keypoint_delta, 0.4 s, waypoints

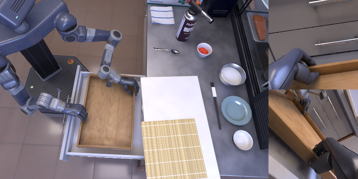R -237 1101 315, 34 90 -27, 94 -34 6, 6, tips 15 32 124, 22 53 125, 3 53 125, -13 54 121, -27 58 109. L 70 1095 464, 44 76 -48, -90 40 -19, 7, tips 15 -30 124, 20 -51 125, 5 -52 125, -14 -53 122, -28 -62 109. Camera 1637, 6 91 41, 100 -6 0

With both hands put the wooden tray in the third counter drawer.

R534538497506500505495504504t504536483i497482491m501489494r502489494l500500500 L535539496509500507497505505t511460481i499519491m499509495r502510495l500501500
